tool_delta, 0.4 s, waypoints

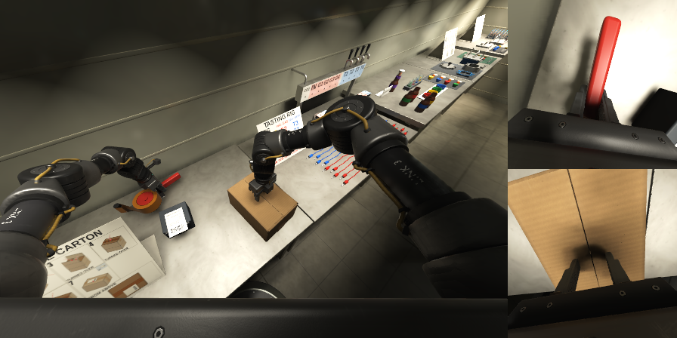R 36 644 392, 0 100 0, 74 0 68, 48. L -469 728 484, 16 97 17, 74 0 -67, 22. Base. Head 0 50. Camera 785, 0 77 64, 100 0 0

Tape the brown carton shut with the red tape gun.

R500499504500500500499 L547542404468526493479 E499500
